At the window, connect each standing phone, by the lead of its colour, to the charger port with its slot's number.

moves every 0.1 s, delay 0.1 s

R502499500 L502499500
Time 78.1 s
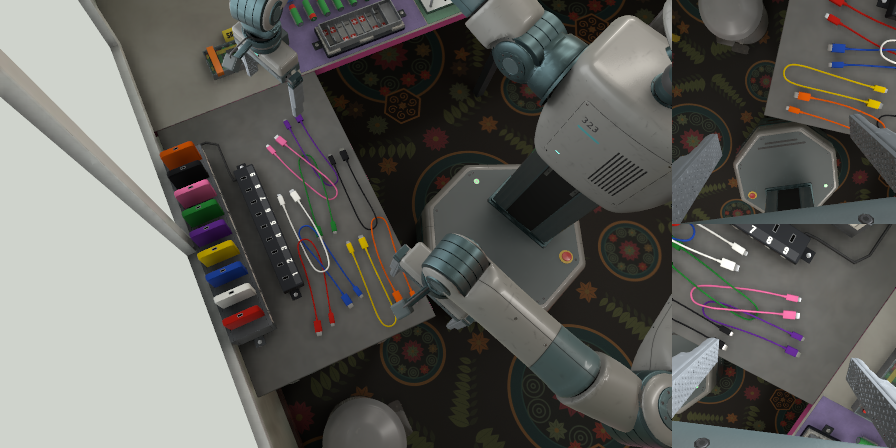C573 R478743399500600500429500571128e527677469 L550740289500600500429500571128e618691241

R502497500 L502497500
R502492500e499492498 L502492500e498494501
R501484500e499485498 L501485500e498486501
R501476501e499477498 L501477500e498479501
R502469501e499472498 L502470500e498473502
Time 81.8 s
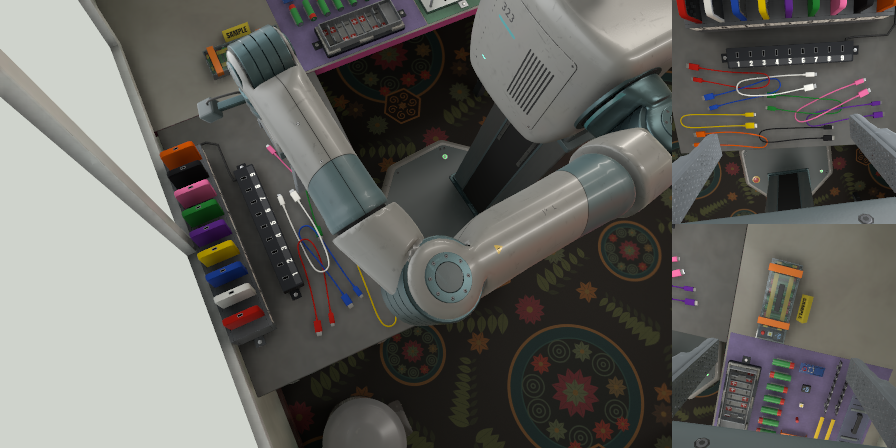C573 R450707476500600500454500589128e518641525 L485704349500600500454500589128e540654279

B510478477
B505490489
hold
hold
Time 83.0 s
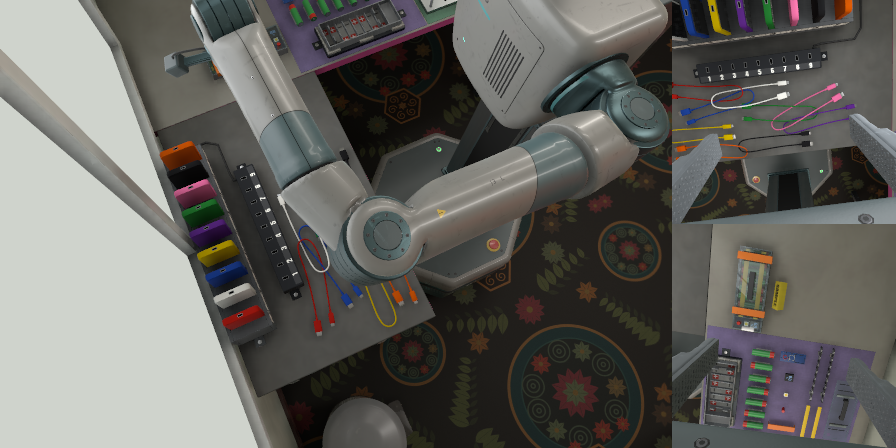C573 R448706490500600500459500591128e519641538 L476704361500600500459500591128e523654292

hold
hold
hold
hold
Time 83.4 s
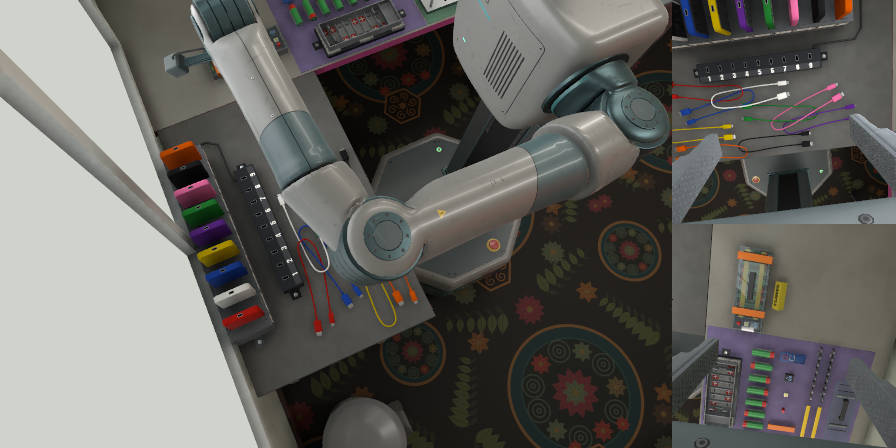C573 R448707490500600500459500591128e519641538 L476704361500600500459500591128e523654292

R503501500
R504504502500501500500
R504510505501502500500
R505514507501503501500e502509504
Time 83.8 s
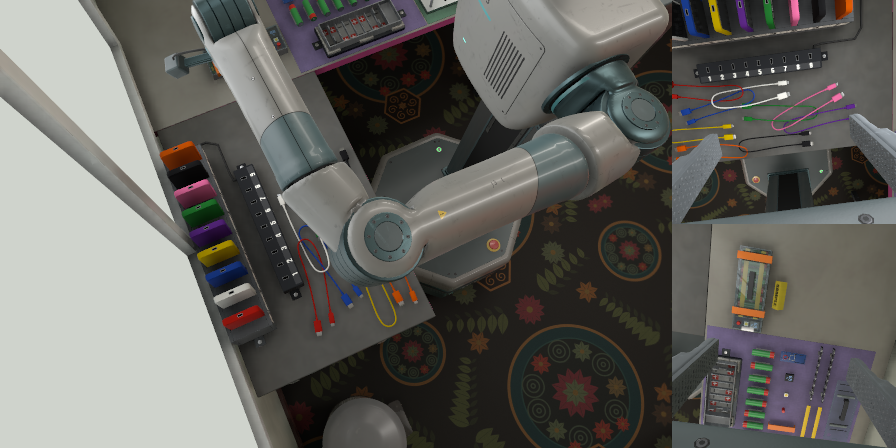C573 R449708491500600500460500592128e519643539 L476704361500600500459500591128e523654292

R506519507501503501500e503510505
R507523507501504501500
R509528506501504500500
R510532505501504500500
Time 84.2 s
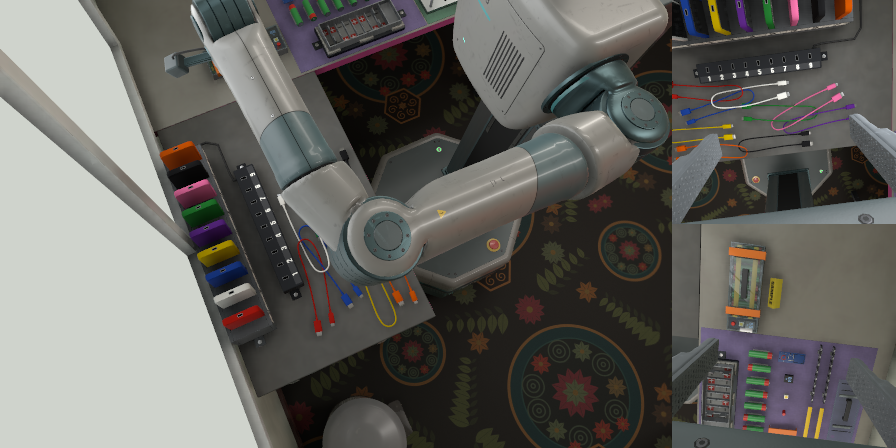C573 R450716493499600501464499593128e521647541 L476704361500600500459500591128e523654292

R510536502500503501500e501529508
R511540498500503501500e502532509
R511542494500503501500e499535507
R512544488500502501500e495537504
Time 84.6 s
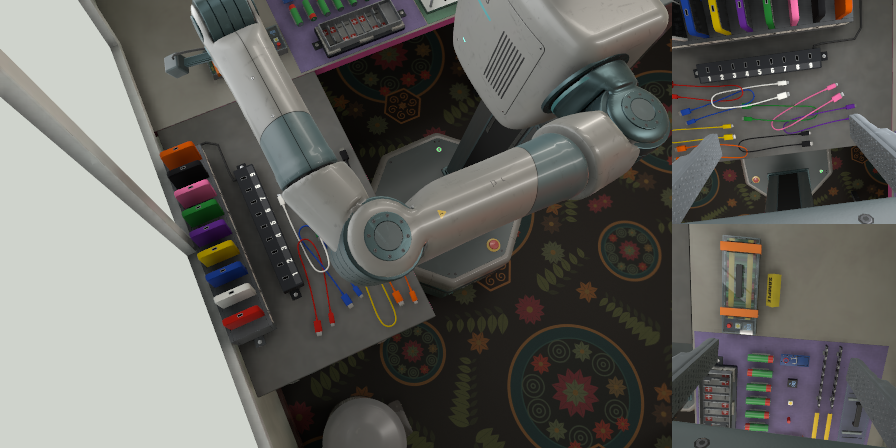C573 R453727493499600501467498594128e522654544 L476704361500600500459500591128e523654292

R512545482499501502500e493541502
R512545475499499502500e491542500
R511544468498498503500e488543498
R511542462498497503500e485543494
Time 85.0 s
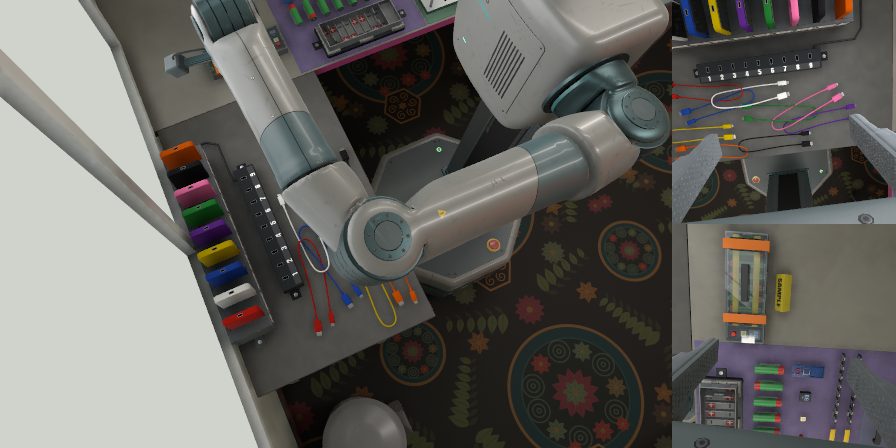C573 R456742487497600500468499595128e521665545 L476704361500600500459500591128e523654292

R511539456497496504500e482542491
R512535451497494504500e480539488
R512532446497493505500e477535485
R512527443496492505500e475530482
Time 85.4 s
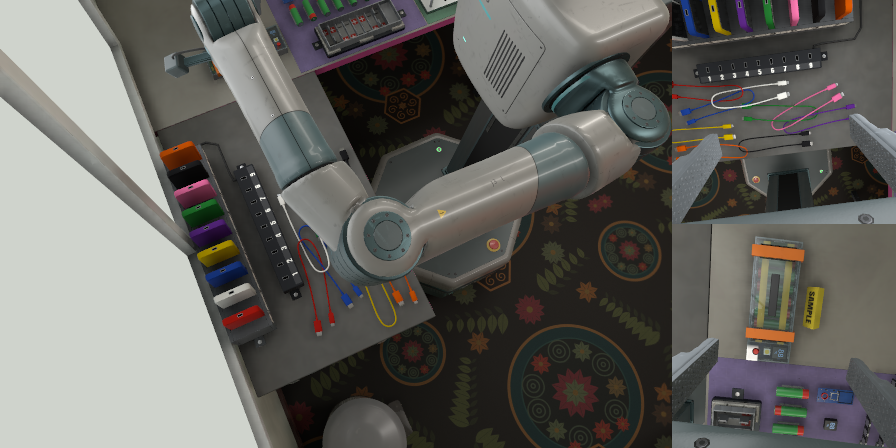C573 R459756473493600498463500593128e516678543 L476704361500600500459500591128e523654292

R512522441496491506500e474528480
R514518440496491506500e473523479
R515514442496490506500e472519476
R516509444495490506500e473514475
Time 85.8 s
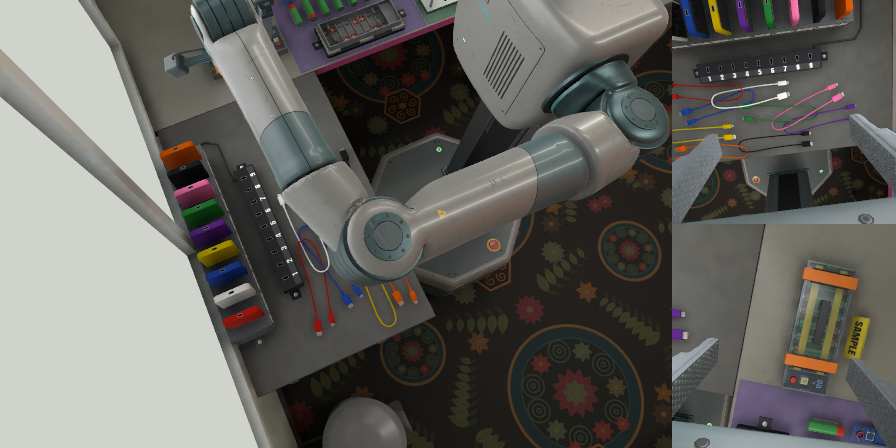C573 R462764453487599493454501589128e507688536 L476704361500600500459500591128e523654292

R516506447495490506500e474510476
R517503450495490506500e475507476
R516501454496491506500e475504476
R516499459496491506500e478501478
